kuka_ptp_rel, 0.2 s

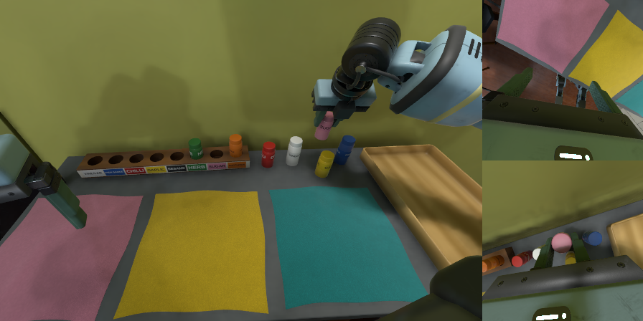R joints 116 62 -70 105 -112 93 -118, 581 -388 126, 39 -17 -91, -39 -92 0, 33. L joints 142 44 -88 116 -71 97 -106, 437 176 179, 0 0 -100, 0 -100 0, 110. Torso joints 318. Base. Head -20 43. Camera 219 -29 424, 69 -25 -68, -35 -94 0

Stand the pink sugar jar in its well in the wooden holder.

R: PTP_REL {A1 3.56, A2 -2.72, A3 -1.09, A4 -1.09, A5 1.52, A6 2.08, A7 0.86}
R: GRIP(27.3)
